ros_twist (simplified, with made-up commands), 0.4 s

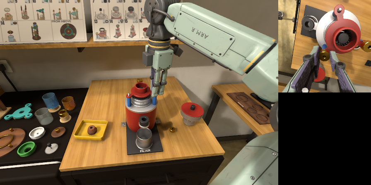R 649 -68 208, 0 -1 -100, 93 37 0, 23. Base. Head -1 35. Camera 244 -2 475, 82 -1 -57, -2 -100 0

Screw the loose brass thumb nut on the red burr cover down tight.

twist: {linear: {x: 0.000, y: 0.002, z: 0.000}, angular: {x: 0.00, y: 0.00, z: -1.63}}
gripper: {position: 0.014}
cmd_vel: {linear: {x: 0.000, y: 0.000}, angular: {z: 0.000}}
head: {pan: 0.00, tilt: 0.00}
